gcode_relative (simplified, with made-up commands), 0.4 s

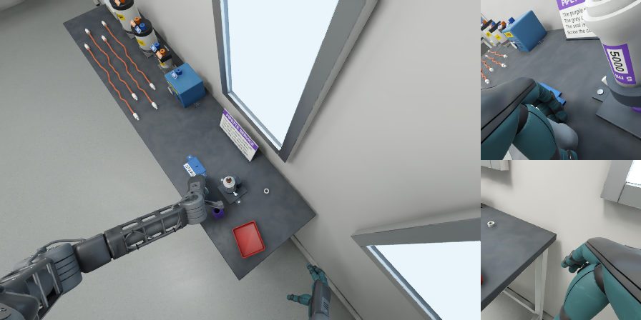R 178 -201 68, 17 38 -91, 91 -42 0, 96, tips 15 -12 123, 21 106 124, 4 106 125, -13 107 122. L 395 217 15, 1 -1 -100, -89 -45 -1, 44, tips 15 -17 125, 24 -76 126, 6 -77 126, -10 -40 66. Base. Camera 214 15 934, 35 10 -93, 27 -96 0

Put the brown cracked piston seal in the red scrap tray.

T2 G91 G1 X-2.4 Y-2.0 Z90.1 A0.0 B0.0 C0.0 S37.5
T2 M100 (thumb) -0.1 -5.5 0.0
T2 M100 (index) -0.1 5.4 0.0
T2 M100 (middle) 0.0 5.4 0.0
